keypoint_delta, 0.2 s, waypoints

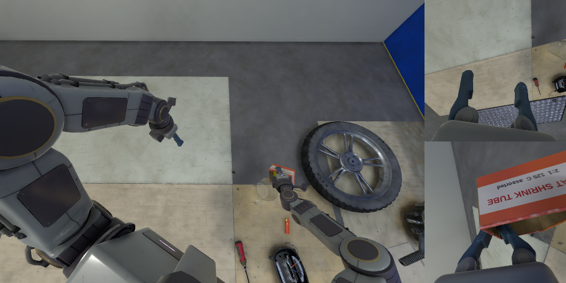R 315 763 150, 12 63 77, 22 74 -64, 0. L -149 523 221, 0 100 0, 86 0 -50, 72. Base. Camera 1026, 0 93 36, 100 0 0

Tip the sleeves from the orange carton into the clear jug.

R471529475526461518530463522 L500499500 B500500500
